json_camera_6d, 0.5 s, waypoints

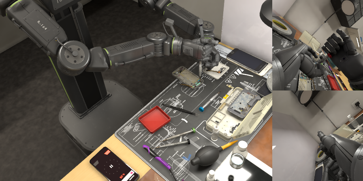R 267 -162 895, 94 -31 17, 33 63 -70, 0, tips 45 84 65, 19 39 47, 4 37 44, -10 36 42, -24 38 53. L 226 -89 942, -65 62 -44, -75 -43 51, 12, tips 14 -22 90, 14 -57 92, 5 -37 63, -8 -34 55, -18 -32 50. Base. Camera 763, -11 -65 -75
{"right": {"position": [0.267, -0.162, 0.895], "rotation": [-0.111, -0.713, -0.692, 0.332, 0.630, -0.702], "gripper": 0.000, "thumb": [0.045, 0.084, 0.065], "index": [0.019, 0.039, 0.047], "middle": [0.004, 0.037, 0.044], "ring": [-0.010, 0.036, 0.042], "little": [-0.024, 0.038, 0.053]}, "left": {"position": [0.226, -0.089, 0.942], "rotation": [-0.130, -0.658, -0.742, -0.748, -0.426, 0.509], "gripper": 0.012, "thumb": [0.014, -0.022, 0.090], "index": [0.014, -0.057, 0.092], "middle": [0.005, -0.037, 0.063], "ring": [-0.008, -0.034, 0.055], "little": [-0.018, -0.032, 0.050]}, "base": [0.000, 0.000, 0.000]}

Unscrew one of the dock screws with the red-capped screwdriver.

{"right": {"position": [0.267, -0.162, 0.895], "rotation": [-0.112, -0.712, -0.693, 0.331, 0.631, -0.702], "gripper": 0.000, "thumb": [0.045, 0.084, 0.066], "index": [0.020, 0.041, 0.046], "middle": [0.004, 0.039, 0.043], "ring": [-0.010, 0.037, 0.039], "little": [-0.024, 0.038, 0.052]}, "left": {"position": [0.267, -0.090, 0.936], "rotation": [-0.110, -0.649, -0.753, -0.923, -0.215, 0.320], "gripper": 0.012, "thumb": [0.014, -0.021, 0.090], "index": [0.014, -0.057, 0.092], "middle": [0.005, -0.037, 0.063], "ring": [-0.008, -0.034, 0.055], "little": [-0.018, -0.032, 0.049]}, "base": [0.000, 0.000, 0.000]}
